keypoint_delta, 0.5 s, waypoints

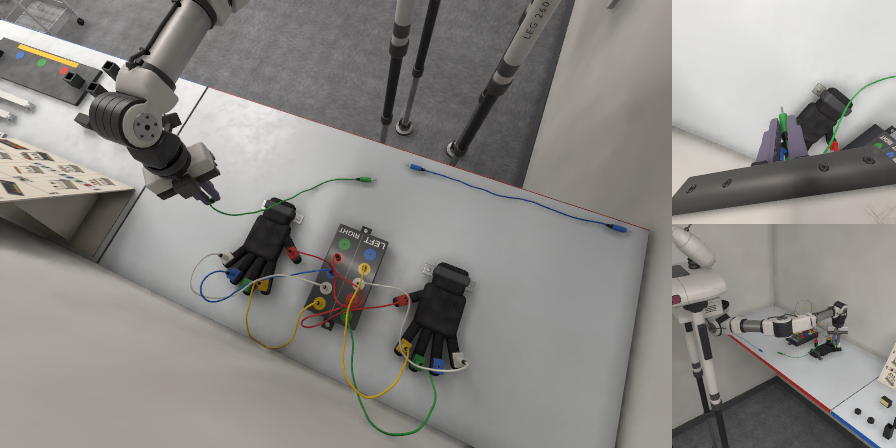R -300 556 233, 5 99 -10, 91 0 42, 11. Base. Camera 1534, -7 95 29, 100 7 0

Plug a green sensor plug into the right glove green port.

R548508410511465408495466387
